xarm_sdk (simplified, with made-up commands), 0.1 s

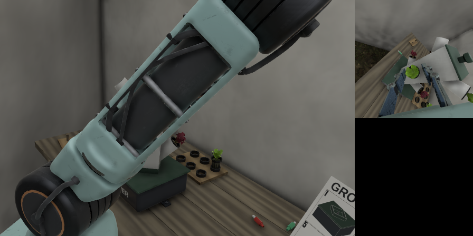R 449 84 294, 48 62 -62, 68 19 71, 53. Base. Camera -274 -248 653, 87 29 -40, 34 -94 7
arm.set_servo_cartesian([448.6, 84.3, 294.0, 131.2, -18.9, 126.2])
arm.set_gripper_position(324)
base.move(0.0, 0.0, 0.0)

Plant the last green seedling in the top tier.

arm.set_servo_cartesian([448.6, 84.4, 293.9, 131.2, -18.9, 126.2])
base.move(0.0, 0.1, 0.0)
